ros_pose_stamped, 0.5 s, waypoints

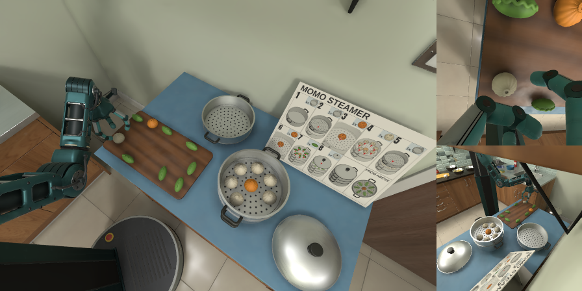R 273 409 66, 7 -19 -98, 22 -95 21, 57, tips 0 29 106, 35 20 152, -36 21 153. Base. Camera 437 -174 739, 23 44 -87, 90 -44 1
pose: {position: {x: 0.2725, y: 0.4089, z: 0.0664}, orientation: {x: 0.988, y: 0.115, z: 0.026, w: 0.101}}
gripper: {position: 0.0574}
thumb: {thumb_x: 0.0000, thumb_y: 0.0290, thumb_z: 0.1064}
index: {index_x: 0.0354, index_y: 0.0204, index_z: 0.1524}
middle: {middle_x: -0.0356, middle_y: 0.0206, middle_z: 0.1526}
base: {forward: 0.0000, left: 0.0000, turn_left: 0.000}

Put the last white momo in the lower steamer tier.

pose: {position: {x: 0.2587, y: 0.4157, z: 0.0622}, orientation: {x: 0.989, y: 0.087, z: 0.011, w: 0.122}}
gripper: {position: 0.0575}
index: {index_x: 0.0355, index_y: 0.0207, index_z: 0.1521}
middle: {middle_x: -0.0361, middle_y: 0.0206, middle_z: 0.1524}
base: {forward: 0.0003, left: 0.0000, turn_left: 0.001}
